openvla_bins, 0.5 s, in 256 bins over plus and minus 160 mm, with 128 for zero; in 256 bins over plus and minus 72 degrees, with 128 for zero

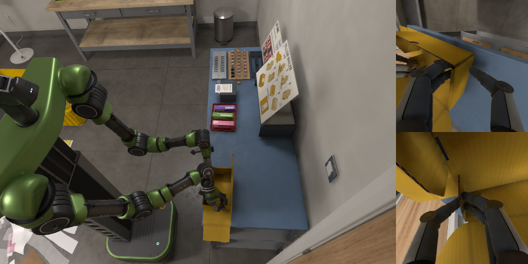R 130 379 1296, 52 61 60, 34 -79 51, 0, tips 0 -7 144, 12 6 146, -12 8 146. L 63 201 1417, 16 90 41, 5 -42 90, 26, tips 0 22 145, 12 -20 146, -12 -21 147. Base. Camera 2155, -9 -54 -83

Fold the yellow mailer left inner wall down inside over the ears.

132 120 133 130 143 151 0 128 128 128 128 128 128 128 128 128 128 128 128 128 128 128 53 128 128 128 128 128 128 128 128 128 128 128 128
